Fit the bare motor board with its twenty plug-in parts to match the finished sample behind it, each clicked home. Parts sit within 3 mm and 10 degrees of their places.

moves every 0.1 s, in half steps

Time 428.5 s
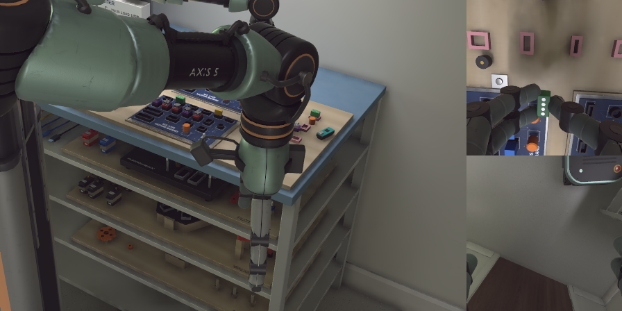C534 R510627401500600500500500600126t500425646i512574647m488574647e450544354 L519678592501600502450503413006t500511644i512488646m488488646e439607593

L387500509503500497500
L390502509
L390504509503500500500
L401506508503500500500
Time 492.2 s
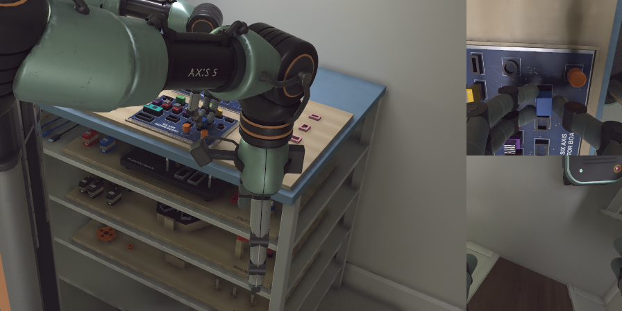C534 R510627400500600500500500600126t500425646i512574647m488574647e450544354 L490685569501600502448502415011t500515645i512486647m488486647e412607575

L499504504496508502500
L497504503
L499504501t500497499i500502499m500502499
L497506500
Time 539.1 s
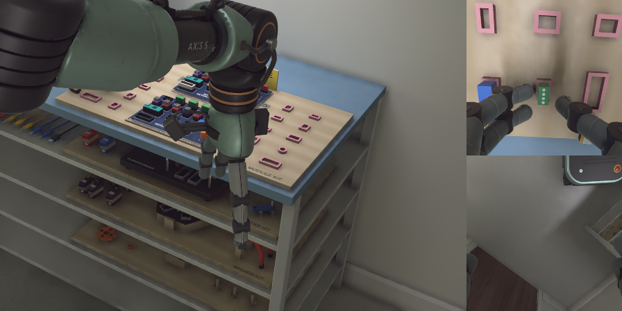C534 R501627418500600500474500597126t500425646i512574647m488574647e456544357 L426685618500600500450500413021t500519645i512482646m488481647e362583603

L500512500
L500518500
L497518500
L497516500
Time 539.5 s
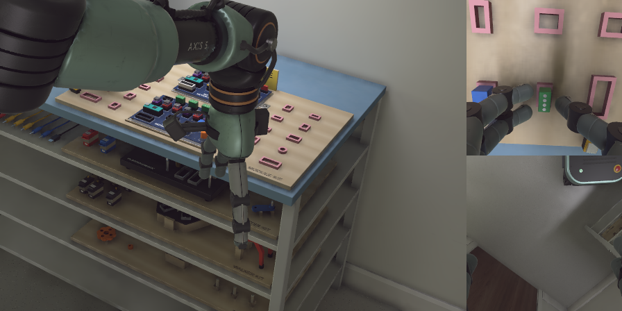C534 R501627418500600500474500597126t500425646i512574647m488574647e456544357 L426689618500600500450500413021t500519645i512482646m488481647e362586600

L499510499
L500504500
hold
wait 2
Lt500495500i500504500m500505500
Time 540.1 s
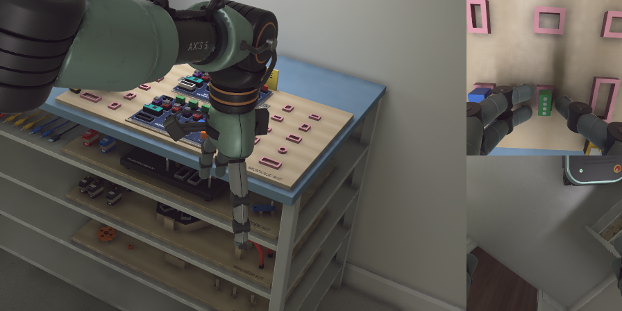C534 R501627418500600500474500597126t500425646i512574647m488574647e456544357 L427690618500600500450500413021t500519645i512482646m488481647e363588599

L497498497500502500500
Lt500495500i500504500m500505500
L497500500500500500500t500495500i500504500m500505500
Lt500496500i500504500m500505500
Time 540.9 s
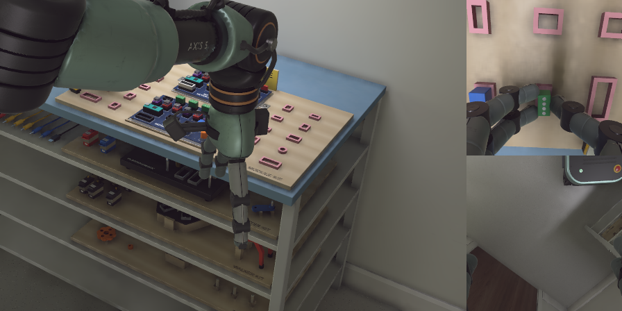C534 R501627418500600500474500597126t500425646i512574647m488574647e456544357 L426689618500600500450500413007t500512646i512487646m488488647e362587600

L501454499t500480489i500514493m500515493
L517452493501500499500t500481491i500514494m500515494
L537462485t500481490i500516493m500516493
L565474475501500499500t500479490i500517493m500517493
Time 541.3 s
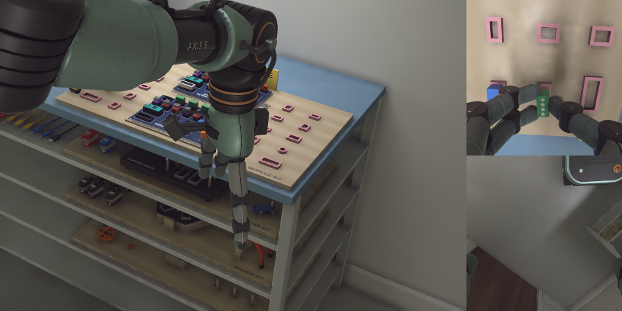C534 R501627418500600500474500597126t500425646i512574647m488574647e456544357 L430680617501600500450501413006t500511645i512487646m488488646e362581605

L586482467503500497500
L604490459505500497500t500480490
L608496457505500497500
L605500458504500498500
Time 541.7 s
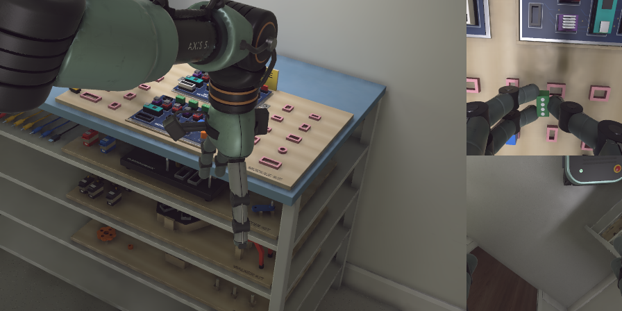C534 R501627418500600500474500597126t500425646i512574647m488574647e456544357 L450678610503600503450504413006t500511645i512487646m488488646e373599593

L596504462504500498500t500482491i500516493m500516493
L575510470504500498500
L554516479i500515494m500515494
L526520489t500483492
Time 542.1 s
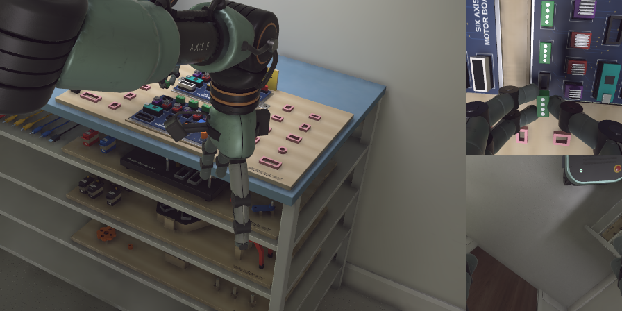C534 R501627418500600500474500597126t500425646i512574647m488574647e456544357 L466680604503600505450506413006t500511645i512487646m488488646e388610580

L508524497501500499500
L497522500
L497516500
hold
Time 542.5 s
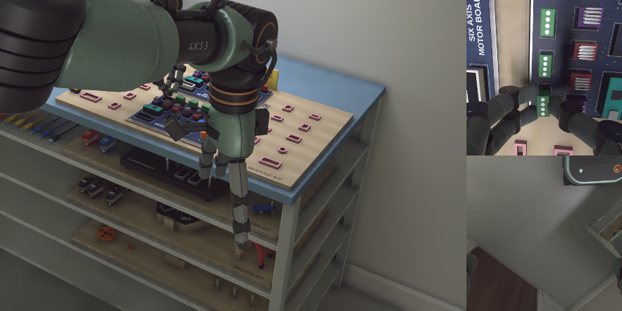C534 R501627418500600500474500597126t500425646i512574647m488574647e456544357 L468685603503600506450507413006t500511645i512487646m488488647e391612577

hold
L499498501t500484492i500514494m500514494
hold
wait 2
L497500500496506502500
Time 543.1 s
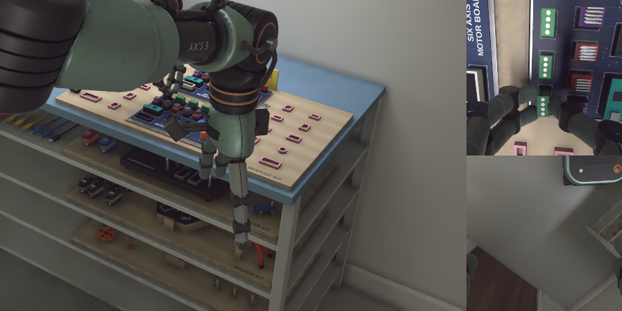C534 R501627418500600500474500597126t500425646i512574647m488574647e456544357 L468685603504600506450507414006t500511645i512487646m488488647e391612577

L496502502495510503500
L496506504495508503500
L493510505
L496508502
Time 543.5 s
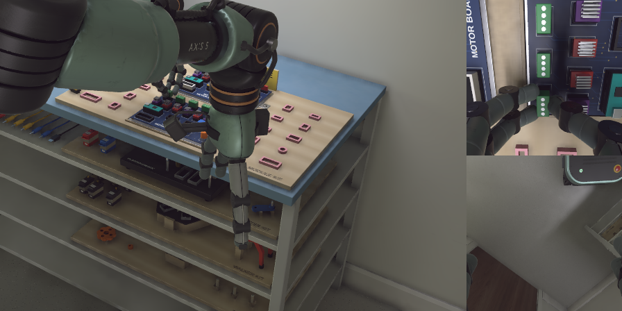C534 R501627418500600500474500597126t500425646i512574647m488574647e456544357 L467686604502600502446503416006t500511645i512487646m488488647e392611578

hold
hold
hold
L497502500
L497506500
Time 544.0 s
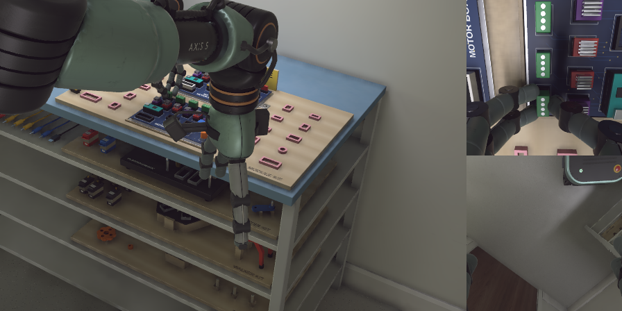C534 R501627418500600500474500597126t500425646i512574647m488574647e456544357 L467687604502600502446503416006t500511645i512487646m488488647e392612578

L499514499
L499522499
L497522500
L497518500499500501500t500481490i500515494m500516493
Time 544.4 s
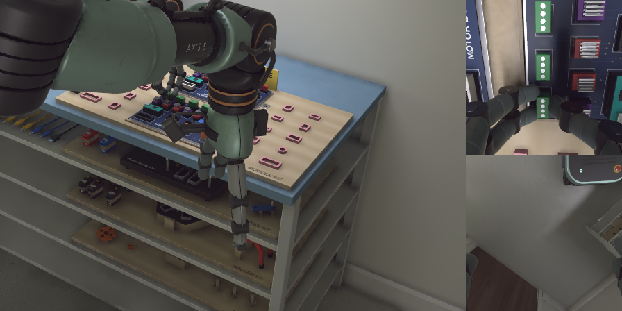C534 R500627417500600500474500597126t500425646i512574647m488574647e456544357 L467688603503600503446504416006t500511644i512488646m488488646e393612578

L497506500t500479489i500517493m500518492
L497496500499500501500t500478488i500518493
L497494500i500518492m500519492
hold
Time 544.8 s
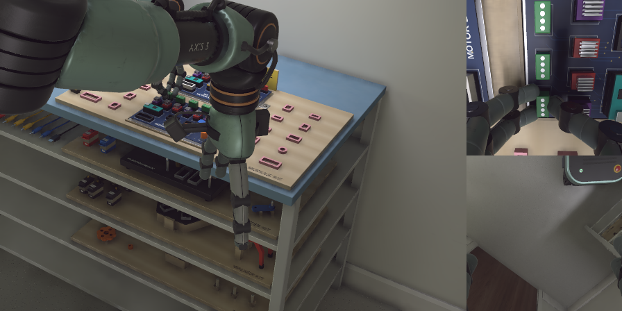C534 R501627418500600500474500597126t500425646i512574647m488574647e456544357 L467688603502600502446503416006t500511644i512487646m488488646e392612578

Lt500483492i500514494m500515494
Lt500485493i500512495m500513495
Lt500483492i500514495m500515494
Lt500486493i500511495m500512495
L499498499t500495498i500504499m500504499
L499500499t500501500i500499500m500499500
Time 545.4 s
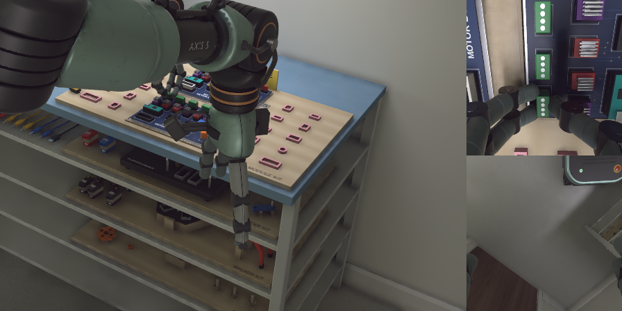C534 R501627418500600500474500597126t500425646i512574647m488574647e456544357 L467687603502600503446503416007t500512645i512487646m488488647e392612578

Lt500502500i500498500m500498500
Lt500502500i500498500m500497500
L497490500
L499480501i500499500
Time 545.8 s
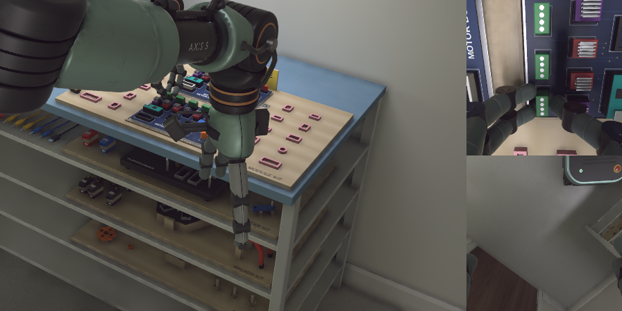C534 R501627418500600500474500597126t500425646i512574647m488574647e456544357 L467686603502600503446503416012t500514645i512484647m488485647e392612578

L499470501
L496470502t500502500i500501500
L484472512i500501500
L466476529t500503501i500501500
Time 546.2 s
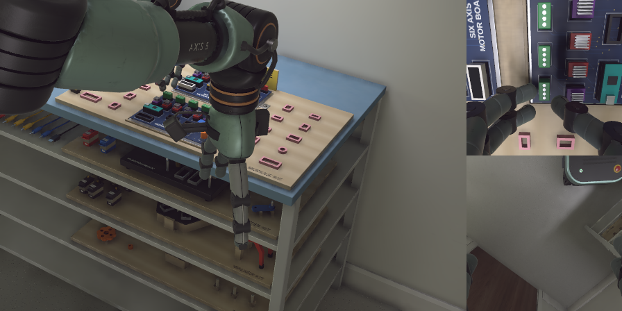C534 R501627418500600500474500597126t500425646i512574647m488574647e456544357 L465681605502600503446503416014t500515645i512485647m488484647e390610581

L444484547497498500500i500499500
L428490562497496500500t500501500i500499500
L416496572497496500500
L412498577499496501500
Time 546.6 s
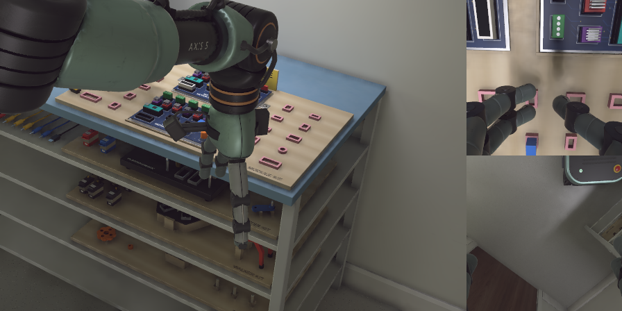C534 R501627418500600500474500597126t500425646i512574647m488574647e456544357 L451679617501600501448502415015t500517645i512484647m488484647e378600594

L413502575499496501500
L421504567497496500500
L436512553
L454518539499498501500
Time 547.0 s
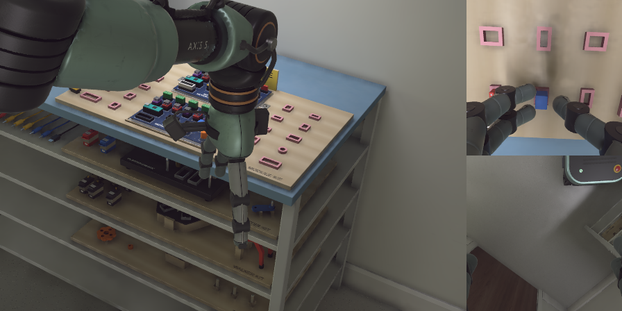C534 R501627418500600500474500597126t500425646i512574647m488574647e456544357 L436681630501600500449500414015t500517645i512484647m488484647e370586605

L474522520
L490520508
L499512499
hold
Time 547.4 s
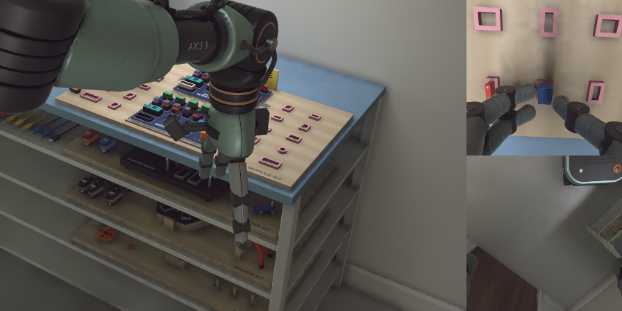C534 R501627418500600500474500597126t500425646i512574647m488574647e456544357 L434685632500600500450500413015t500517645i512484647m488484647e371587604

hold
hold
L497500497t500504500i500496500m500496500
L497502497
L499506499
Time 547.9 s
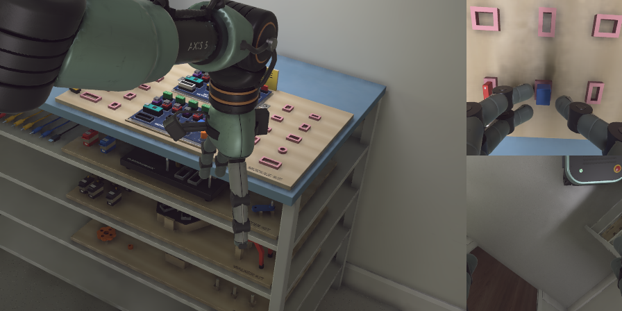C534 R501627418500600500474500597126t500425646i512574647m488574647e456544357 L434685631500600500450500413022t500520645i512481647m488481647e370588603

L497510500
L497514500
L497516500
L500514500
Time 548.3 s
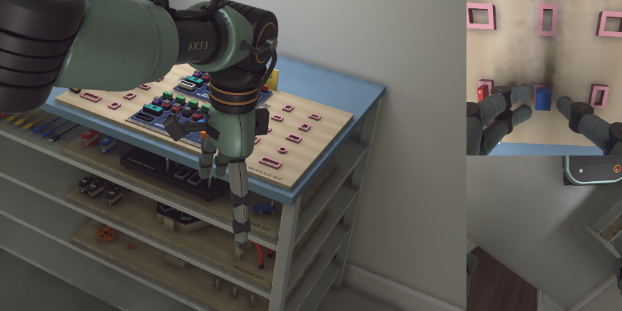C534 R501627418500600500474500597126t500425646i512574647m488574647e456544357 L434688631500600500450500413023t500521645i512480647m488481647e371590602

L499510499
hold
L499500499
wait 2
Lt500496500i500505500m500506500
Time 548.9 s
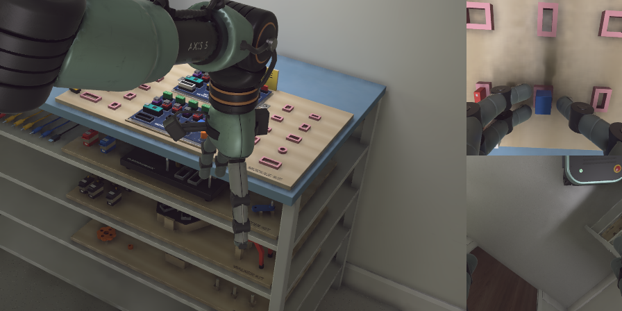C534 R501627418500600500474500597126t500425646i512574647m488574647e456544357 L434689631500600500450500413023t500521645i512480647m488480647e372592601

L499500501
Lt500496500i500505500
Lt500499500i500501500m500502499
Lt500494498i500505498m500506498
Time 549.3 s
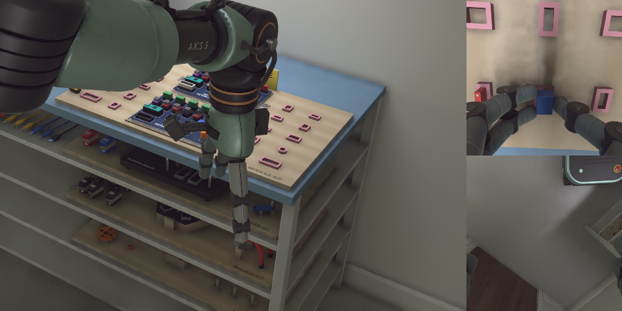C534 R501627418500600500474500597126t500425646i512574647m488574647e456544357 L434690632500600500450500413014t500517645i512485647m488486647e372592601

L499496499500498500500t500488495i500510496m500511496
L499492499t500483493i500513495m500514495
L499484499500500500500t500485494
L497468500t500486494i500511496m500512495
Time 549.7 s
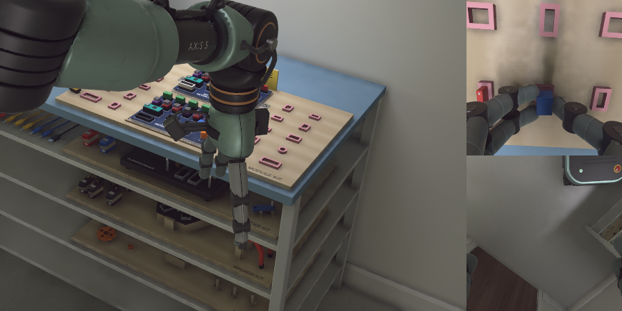C534 R501627418500600500474500597126t500425646i512574647m488574647e456544357 L434689632500600500451500413010t500514644i512487646m488488646e372591601

L500454497t500487495i500510497
L512454484t500488495i500509497m500511496
L528466463t500489496m500510496
L546476439501500499500t500490496i500508497m500509496
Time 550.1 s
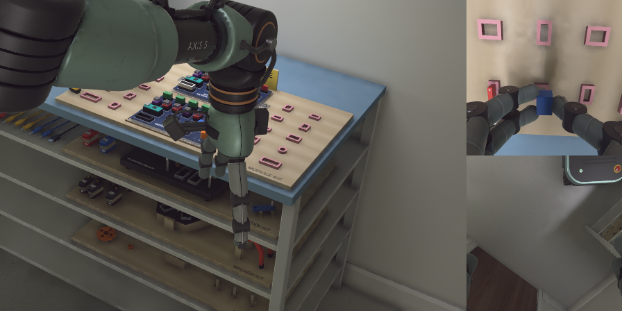C534 R501627418500600500474500597126t500425646i512574647m488574647e456544357 L437680628500600500450500413010t500514645i512487646m488488646e370586605

L562484419t500491496i500507497
L574490405501500499500m500508497
L581492398t500492497i500506498
L579494397501500499500
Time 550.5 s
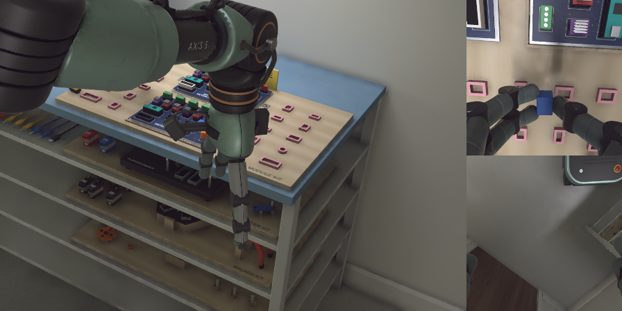C534 R501627418500600500474500597126t500425646i512574647m488574647e456544357 L451678611501600501450501413010t500515645i512487646m488488646e376600593

L581496395t500491497
L581500398
L582502396501500499500
L578504401
